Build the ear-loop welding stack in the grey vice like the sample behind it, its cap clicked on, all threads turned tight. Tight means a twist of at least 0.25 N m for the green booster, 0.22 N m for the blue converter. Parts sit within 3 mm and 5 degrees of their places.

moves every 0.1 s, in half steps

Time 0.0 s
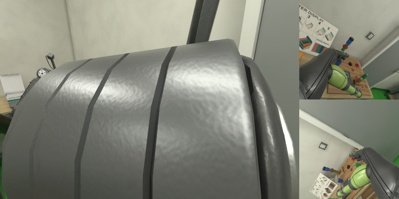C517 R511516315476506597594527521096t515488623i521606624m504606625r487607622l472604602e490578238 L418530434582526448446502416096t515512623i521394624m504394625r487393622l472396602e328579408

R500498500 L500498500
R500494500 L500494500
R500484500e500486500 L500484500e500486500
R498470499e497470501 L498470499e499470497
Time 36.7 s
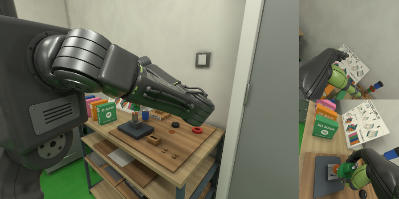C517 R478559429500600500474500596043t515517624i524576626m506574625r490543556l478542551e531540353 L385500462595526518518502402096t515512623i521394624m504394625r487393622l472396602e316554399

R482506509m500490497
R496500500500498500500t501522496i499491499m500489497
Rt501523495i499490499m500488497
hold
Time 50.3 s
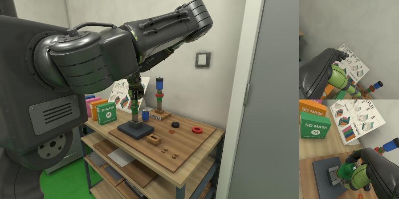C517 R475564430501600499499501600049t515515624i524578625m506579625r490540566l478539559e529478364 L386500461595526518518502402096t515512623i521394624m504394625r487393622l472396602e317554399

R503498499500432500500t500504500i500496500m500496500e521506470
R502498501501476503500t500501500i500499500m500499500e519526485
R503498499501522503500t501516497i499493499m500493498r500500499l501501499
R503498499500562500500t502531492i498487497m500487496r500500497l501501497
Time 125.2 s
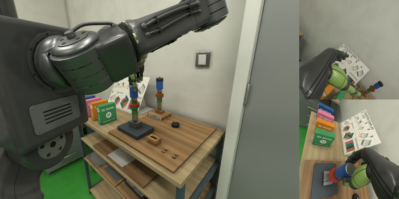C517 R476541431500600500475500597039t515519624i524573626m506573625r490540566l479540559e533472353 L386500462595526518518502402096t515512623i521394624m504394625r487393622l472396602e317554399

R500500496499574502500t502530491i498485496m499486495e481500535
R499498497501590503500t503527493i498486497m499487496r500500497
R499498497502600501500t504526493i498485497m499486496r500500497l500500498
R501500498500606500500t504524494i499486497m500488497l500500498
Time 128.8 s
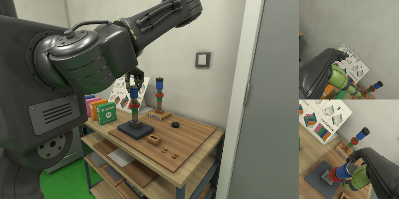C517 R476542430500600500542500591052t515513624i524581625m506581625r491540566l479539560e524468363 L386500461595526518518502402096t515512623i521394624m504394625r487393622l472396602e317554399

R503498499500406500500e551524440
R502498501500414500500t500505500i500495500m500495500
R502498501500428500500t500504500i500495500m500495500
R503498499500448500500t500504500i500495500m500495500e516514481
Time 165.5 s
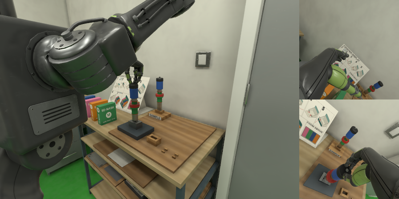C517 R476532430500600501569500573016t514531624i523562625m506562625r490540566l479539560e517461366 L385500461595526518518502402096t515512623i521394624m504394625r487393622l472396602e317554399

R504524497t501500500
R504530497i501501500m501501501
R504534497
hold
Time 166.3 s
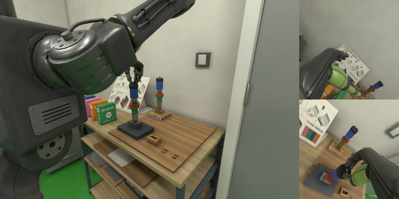C517 R476531431500600499569501573010t515535623i523561625m506560624r490540564l478539558e517461366 L386501462595526518518502402096t515512623i521394624m504394625r487393622l472396602e317554399

R502466496t500498501i500501501m500502501r500500501l500500501
R501476494i501503501r500500502l500500502
hold
Rm500501500
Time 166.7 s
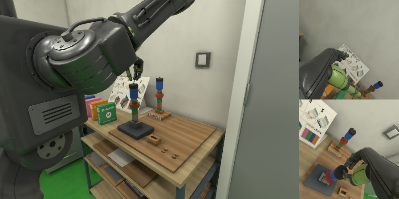C517 R476528430500600500569500573016t515532624i524563625m506563626r490540566l478539559e517460364 L385500461595526518518502402096t515512623i521394624m504394625r487393622l472396602e317554399

hold
R501500498
hold
hold
hold
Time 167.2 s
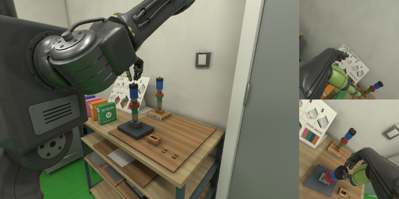C517 R476528430500600500569500573016t515531625i524563625m506563625r490540566l478539559e517460364 L385500462595526518518502402096t515512623i521394624m504394625r487393622l472396602e317554399

R506480487t500491500i500509500m500509500
R517464475t500483500i500517500m500517500
R537468451m500515500e529488445
R553480428e546496424
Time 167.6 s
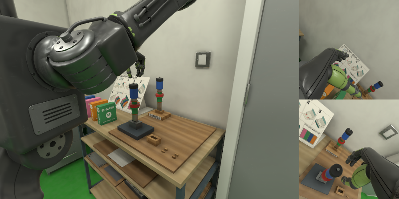C517 R480523425500600500569500573044t515518625i524577626m506577625r490540566l478539559e520458357 L385500462595526518518502402096t515512623i521394624m504394625r487393622l472396602e317554399

R560486418e554508413
R561486421e550516411
R551488432
R540492446
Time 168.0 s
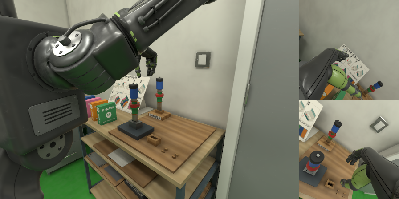C517 R492520409500600501569500573050t515514625i524580625m506579625r490540566l478539559e532461339 L386500461595526518518502402096t515512623i521394624m504394625r487393622l472396602e317554399

R522496468
hold
hold
hold
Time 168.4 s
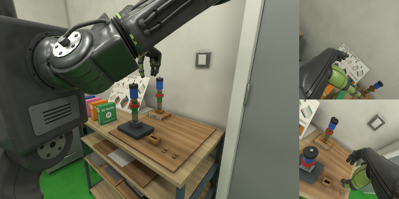C517 R495520406500600500569500573050t515514625i524580625m506579625r490540566l478539559e534463334 L386500461595526518518502402096t515512623i521394624m504394625r487393622l472396602e317554399

hold
hold
R502498496
R502496496
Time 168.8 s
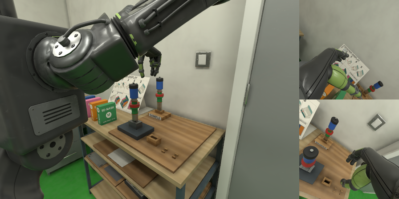C517 R495520406500600500569500573050t515514625i524580625m506579625r490540566l478539559e534463334 L386500461595526518518502402096t515512623i521394624m504394625r487393622l472396602e317554399

hold
hold
hold
hold
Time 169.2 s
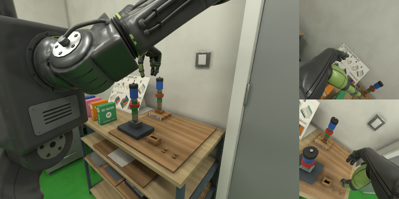C517 R495520406500600500569500573050t515514625i524580625m506579625r490540566l478539559e534463334 L386500461595526518518502402096t515512623i521394624m504394625r487393622l472396602e317554399

hold
hold
hold
hold
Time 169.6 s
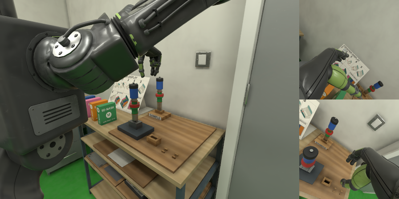C517 R495520406500600500569500573050t515514625i524580625m506579625r490540566l478539559e534463334 L386500461595526518518502402096t515512623i521394624m504394625r487393622l472396602e317554399

done
